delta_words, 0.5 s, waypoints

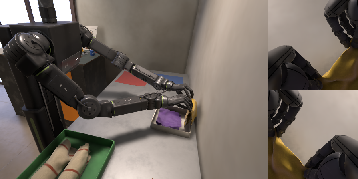R 287 430 623, 80 58 -14, 59 -80 5, 0, tips 13 32 104, 18 44 106, 4 45 105, -10 38 103, -23 40 92. L 322 430 711, 69 58 -43, -41 80 43, 0, tips 13 -32 104, 17 -43 106, 3 -46 105, -11 -38 102, -24 -40 92. Base. Camera 1383, 1 48 88, 100 -3 0

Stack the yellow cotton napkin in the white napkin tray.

R right 3 down 13 near 2 tipright 1t502523489i499484493m501493496r500500500l499500500 L right 3 down 14 near 1 tipnear 1 tipright 1 close 1t503476489i499516492m501504497r500500500 B500500500
